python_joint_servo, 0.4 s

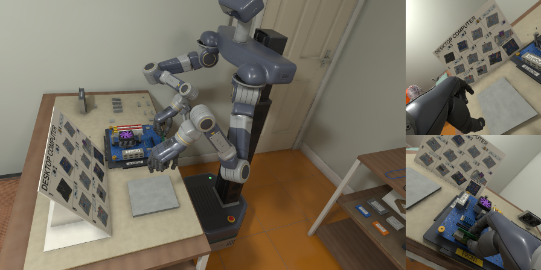R joints 11 65 -100 118 24 -100 107, 358 32 85, 4 12 -99, 100 -3 3, 1, tips 15 38 124, 25 53 126, 7 55 125, -10 43 56, -22 42 51. L joints 64 40 -37 116 40 -106 0, 434 349 180, 0 0 -100, -100 0 0, 40, tips 15 -9 124, 15 -84 126, 6 -44 74, -10 -40 66, -21 -39 60. Torso joints 541. Base. Camera 601 965 797, -35 -73 -58, -93 34 14
right.servo_j([0.199, 1.130, -1.740, 2.061, 0.416, -1.745, 1.871])
right.gripper.move(0.001)
right.move_thumb(0.015, 0.038, 0.124)
right.move_index(0.025, 0.053, 0.126)
right.move_middle(0.007, 0.055, 0.125)
right.move_ring(-0.010, 0.043, 0.056)
right.move_little(-0.022, 0.042, 0.051)
left.servo_j([1.108, 0.691, -0.644, 2.027, 0.692, -1.843, -0.004])
left.gripper.move(0.040)
left.move_thumb(0.015, -0.009, 0.124)
left.move_index(0.015, -0.084, 0.126)
left.move_middle(0.006, -0.044, 0.074)
left.move_ring(-0.010, -0.040, 0.066)
left.move_little(-0.021, -0.039, 0.060)
torso.move(0.541)
base.move(0.000, 0.000, 0.000)

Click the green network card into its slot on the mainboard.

right.servo_j([0.148, 1.138, -1.723, 2.030, 0.443, -1.797, 1.854])
right.gripper.move(0.000)
right.move_thumb(0.018, 0.059, 0.115)
right.move_index(0.021, 0.042, 0.121)
right.move_middle(0.005, 0.044, 0.119)
right.move_little(-0.022, 0.041, 0.051)
left.servo_j([1.107, 0.692, -0.644, 2.027, 0.692, -1.843, -0.003])
left.move_thumb(0.014, -0.009, 0.125)
left.move_index(0.015, -0.085, 0.125)
left.move_little(-0.021, -0.039, 0.059)
